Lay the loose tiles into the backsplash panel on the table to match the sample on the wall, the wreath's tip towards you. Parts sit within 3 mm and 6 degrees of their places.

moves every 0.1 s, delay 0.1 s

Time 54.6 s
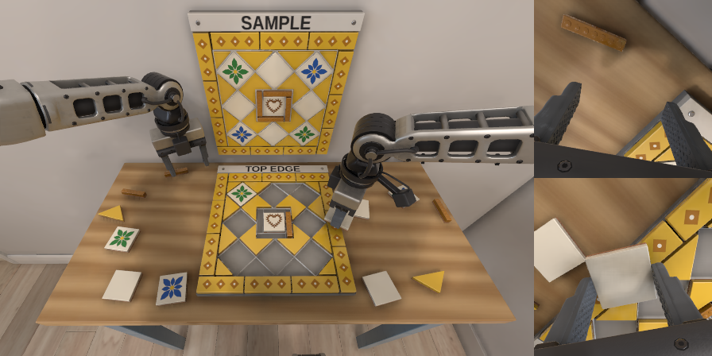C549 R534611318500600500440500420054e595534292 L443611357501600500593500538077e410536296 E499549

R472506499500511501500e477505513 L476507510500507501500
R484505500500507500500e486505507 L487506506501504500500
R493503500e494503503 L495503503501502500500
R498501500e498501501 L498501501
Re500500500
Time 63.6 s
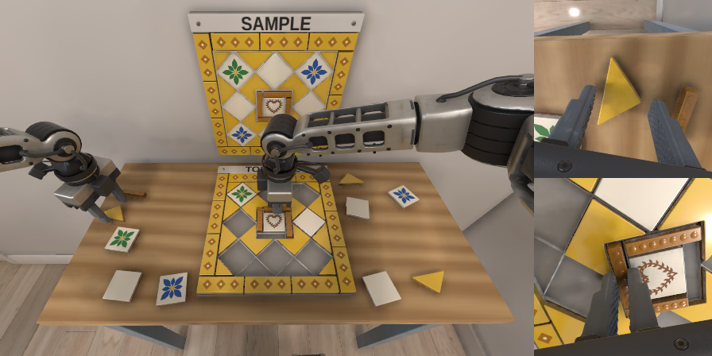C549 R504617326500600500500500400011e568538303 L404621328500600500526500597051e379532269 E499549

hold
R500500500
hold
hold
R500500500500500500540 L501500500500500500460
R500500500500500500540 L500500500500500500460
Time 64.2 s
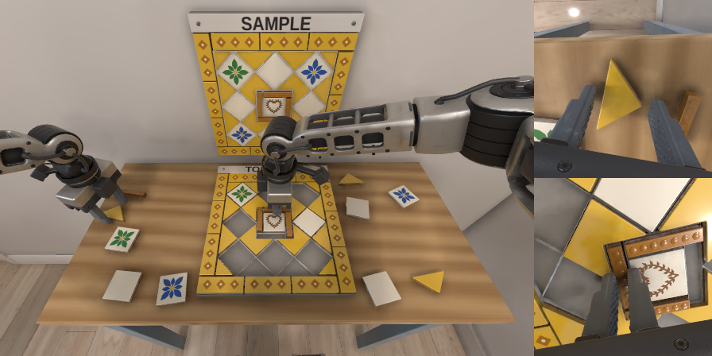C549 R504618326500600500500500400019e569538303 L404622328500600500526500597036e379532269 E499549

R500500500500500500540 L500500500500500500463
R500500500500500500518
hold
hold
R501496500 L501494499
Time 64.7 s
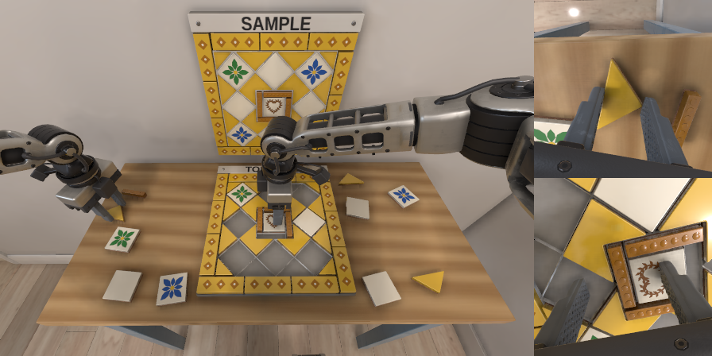C549 R504618326500600500500500400068e569538303 L404622328500600500526500597036e379532269 E499549

R503490500 L503485498
R512487502500498500500 L512479496500499500500
R525487504500496500500 L526479490500498500500
R539490506500494500500 L541484484500496500500e501491503
R550494508500492500500 L553489479500495500500
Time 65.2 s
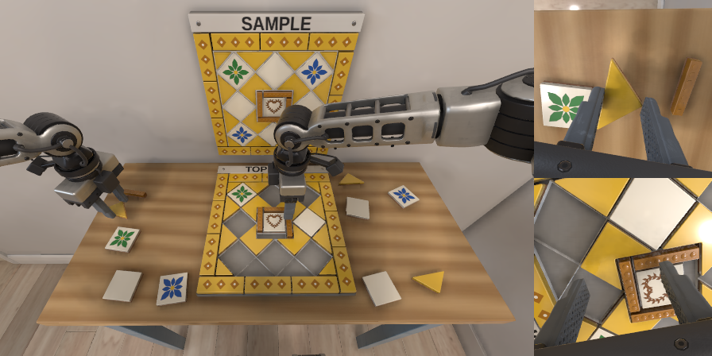C549 R515612328500600500505500400068e578534301 L415612324500600501523499597036e378528268 E499549

R556497509499491500500 L560494477499495500500
R558499509500491500500 L562498476499495500500
R558500509500491500500 L562500476500495500500
R558500509500491500500e532494478 L561500476500495500500e526503531
R558500509500491500500 L561501475500495499500e531504532
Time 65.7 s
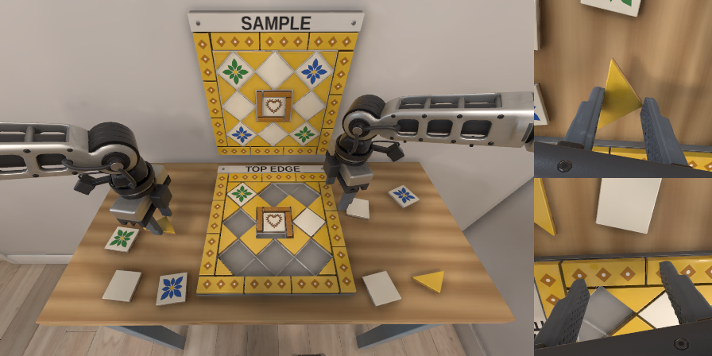C549 R546611332499600500522500402068e599532289 L448611310499600500514500599036e388529281 E499549

R557500509500491499500 L561501475500494499500e537506533
R558501509500491499500 L561500476500494500500e542507533
R558501509500491500500 L561500476500495500500
R554503508500492500500 L557503478500495499500
R546506507500493500500 L549506481499495499500
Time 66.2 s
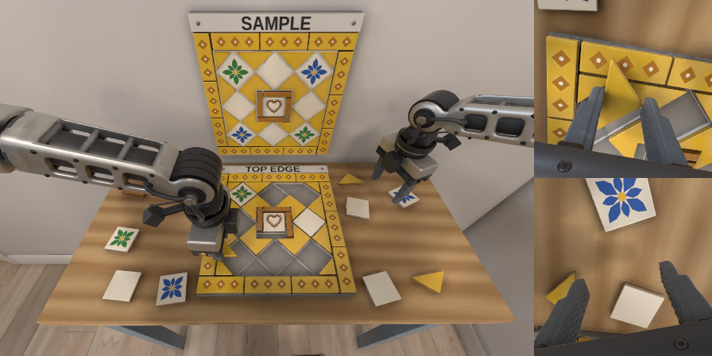C549 R575611337499600500536500407068e609531280 L478611298499600500505500600036e407532295 E499549

R534507506500494499500 L537506486
R521507504 L523506491500498500500
R511505502500498500500 L512504495
L505502498
R501500500
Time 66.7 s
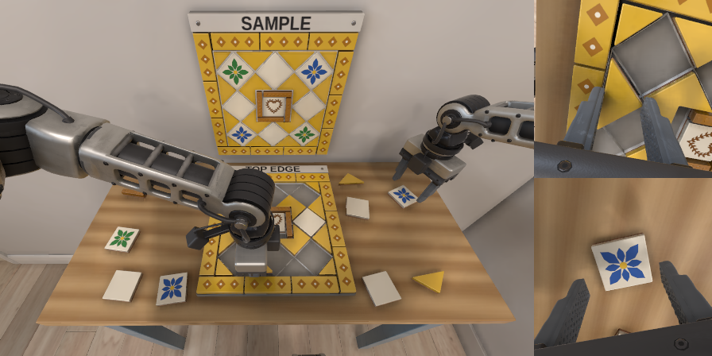C549 R588614339500600500543500410068e612532276 L492614292500600500500500600036e424538301 E499549

hold
hold
R501507500 L499503500
R501514500500501500500 L500507500
R501515500 L500508500
R500512501 L500506500
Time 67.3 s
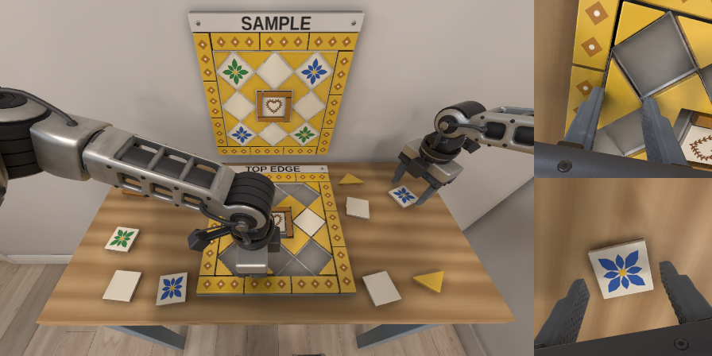C549 R589619339500600500543500410068e612534277 L492616292500600500501500600036e424540301 E499549

R500509500 L500504500
R500506500 L500503500
hold
hold
hold
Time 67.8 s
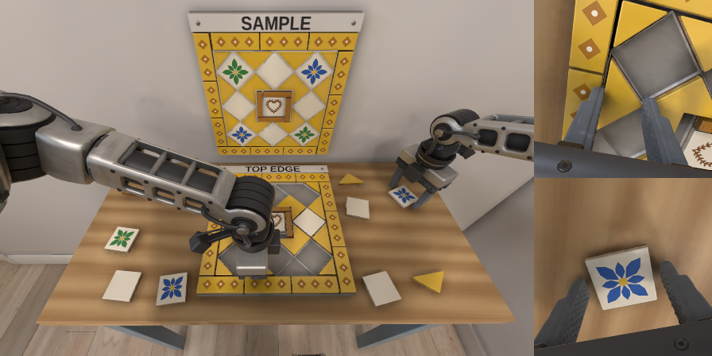C549 R589622339500600500543500410068e611536277 L492618292500600500501500600036e424540301 E499549

R500500500500500500460 L500500500500500500532
R500500500500500500460
R500500500500500500460
R500500500500500500490
R499494500500500500490 L499497500
R497484500500499500490 L498490499500499500500
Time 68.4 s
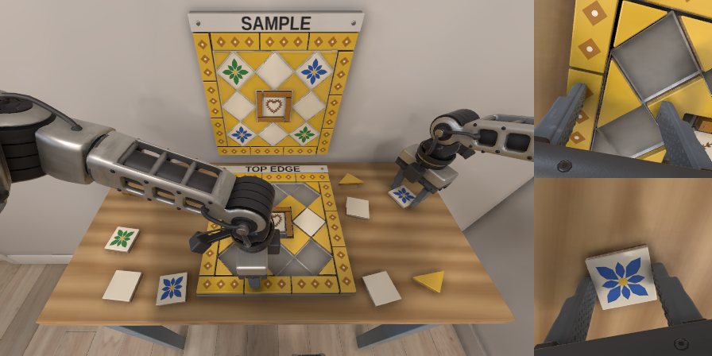C549 R589622339500600500543500410054e611536277 L492618292500600500501500600068e424540301 E499549

R487478500500498500500 L492486498
R472479500500496500500e496488506 L482487496500498500500
R456484500500494500500 L472490494500497500500
R443489500500492500500 L464493491500497500500
R437494499500490500500 L460497490500496500500
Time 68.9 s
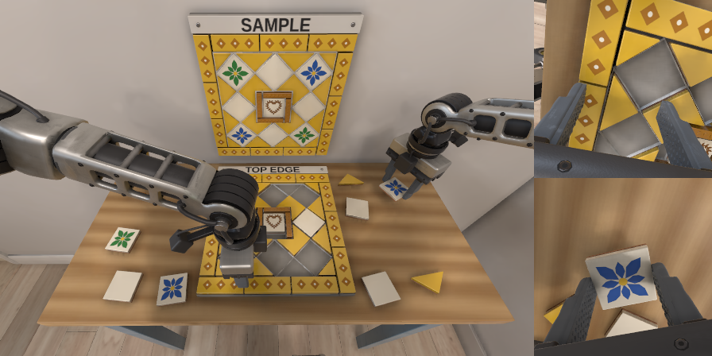C549 R574612339500600500549500413054e607532282 L483612290500600500497500600068e412536297 E499549

R435497499500490500500 L459499490500496500500e461491480
R435500499500491500500e466501528 L459500490500496500500
R435501499500490500500 L459501490500496500500
R439502500500491501500 L462503491500496500500
R448505499500493501500 L468506491499497501500
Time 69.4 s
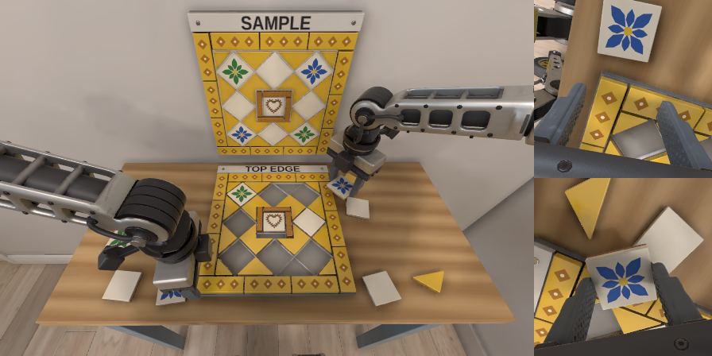C549 R539611339500600500565500424054e589532296 L461611285501600501489500599068e390532283 E499549

R461507499500494500500 L476507493499498501500
R475506500500496500500 L485507496
R487504500 L492505498
hold
R500501500 L499501500
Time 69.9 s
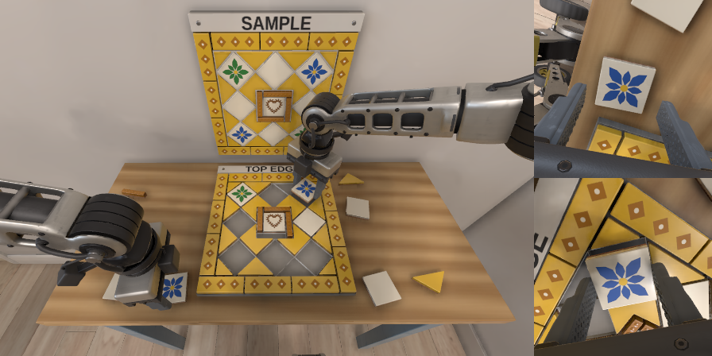C549 R523614338500600500570500429054e580535300 L451614282500600500487500599068e384533276 E499549

hold
hold
R500503500 L500506501
R501507500 L500513501
R501508500500499500500 L500515500
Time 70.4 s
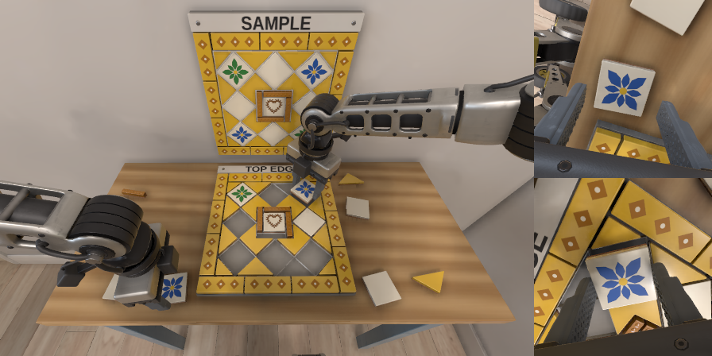C549 R523615338500600500570500429054e579536300 L451616283500600500487500599068e385534276 E499549

R500506501 L500512500
R500504500 L500508500
R500503500 L500505500
hold
L500501500
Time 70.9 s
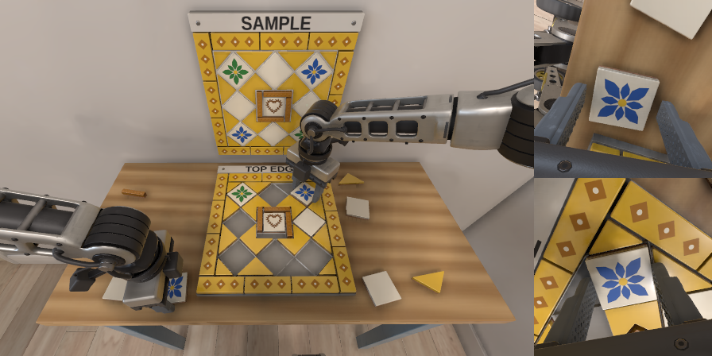C549 R523618339500600500571500429054e579537300 L451621283500600500487500599068e385537277 E499549

hold
hold
R500500500500500500510 L501500500500499500460
R500500500500500500508 L500500500500499500460
L500500500500500500460
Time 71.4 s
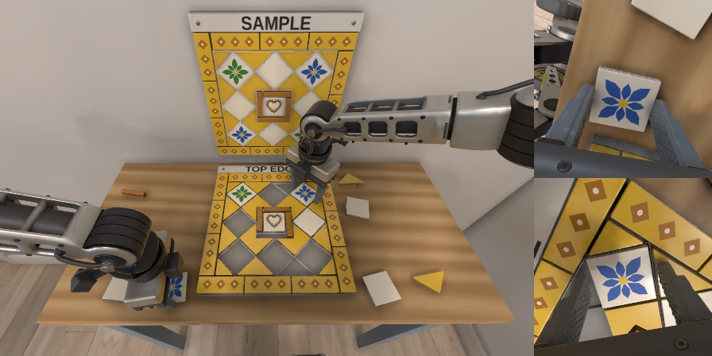C549 R523618339500600500571500429062e579537300 L451621283500600500486500599054e385537277 E499549

L500500500500500500490
R500499500 L500498500500500500490
R502493501500502500500 L502490501500499500490
R506487503500504500500 L506481503500497500500e503489505
R519486508500511500500 L517478508500490500500
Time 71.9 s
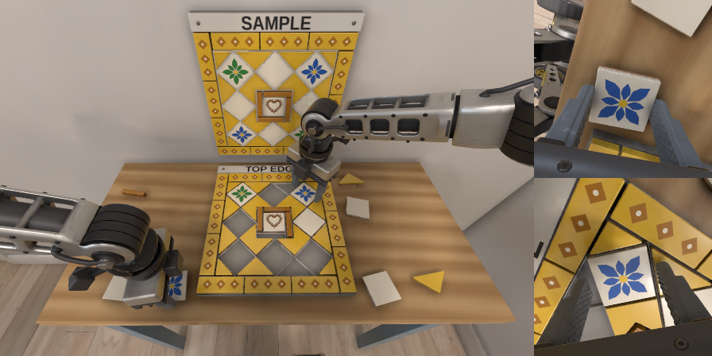C549 R524616339500600500569500428062e579536300 L452619283500600500485500599054e385536277 E499549

R532488515500520500500 L529481514500483500500
R545493523500529500500 L542488520500475500500
R553497526500533500500 L549494524500470500500
R550502524500531500500 L547500523500472500500e544508530
R541506519500526500500 L539504519500477500500
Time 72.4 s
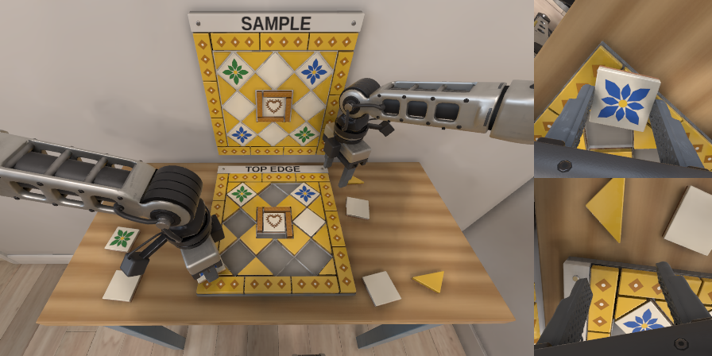C549 R546611349500600500529500404062e588534296 L471612292500600499446500584054e400536290 E499549

R528507514500518499500 L526506513501484500500
R517506509500511499500 L515506508501490499500
R507504504500505500500 L507503504
L502501501500499500500
hold
